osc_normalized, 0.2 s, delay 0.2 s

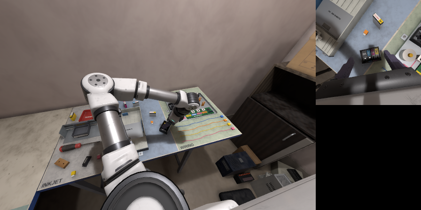R 614 -176 92, 30 34 -89, 75 -66 0, 88. Base. Camera 249 -21 605, 69 -18 -70, -26 -97 0

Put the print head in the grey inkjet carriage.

[0.014, 0.009, -0.153, 0.007, -0.003, -0.014, -0.60, 0.000, 0.000, 0.000]
